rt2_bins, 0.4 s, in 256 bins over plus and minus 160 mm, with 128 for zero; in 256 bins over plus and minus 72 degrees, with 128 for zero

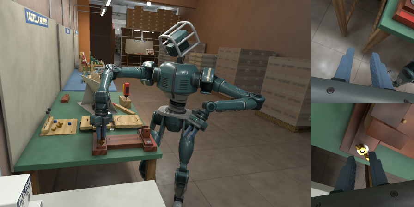R 600 -266 900, 0 0 -100, -94 34 0, 23. L 415 162 908, 40 -41 -82, -71 -70 0, 28. Base. Camera 1441 248 1387, -92 -26 -29, -29 95 8

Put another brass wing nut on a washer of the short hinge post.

0 128 128 156 129 128 128 195 128 128 128 128 128 128 190 128 128 128
